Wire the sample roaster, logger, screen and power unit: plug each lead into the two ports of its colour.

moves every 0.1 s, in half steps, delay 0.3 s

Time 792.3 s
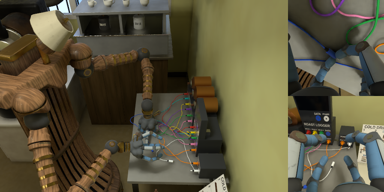C539 R513781473598518513497570428076t500452679i548500679m500548679r452500679e386768377 L495829541500600500599500490005t500511661i639500663m500486661r362500664e488718636

L498490499i492500505r508500505
L497484501i492500505r508500505
L497476501i492500505r508500505
L500464500i492500504r508500504
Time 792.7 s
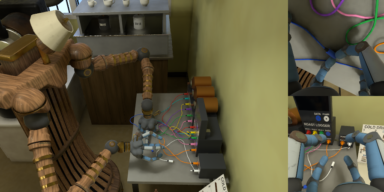C539 R513781473598518513497570428076t500452679i548500679m500548679r452500679e386768377 L495829540500600500599500490005t500511661i631500668m500486662r370500670e488717636

L504456500500496500500i492500504
L511450500498478499500i493500504r504500502
L515448500496456500500r504500501
L515456500496442500500e491492516
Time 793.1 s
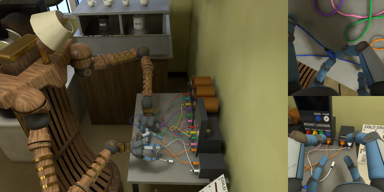C539 R513781473598518513497570428076t500452679i548500679m500548679r452500679e386768377 L496823540500600499600500490005t500511661i622500673m500486662r380500675e488714637

L517466501496436500500e493496512
L517470501494432498500
L517474501495432496500
L518478499495432496500
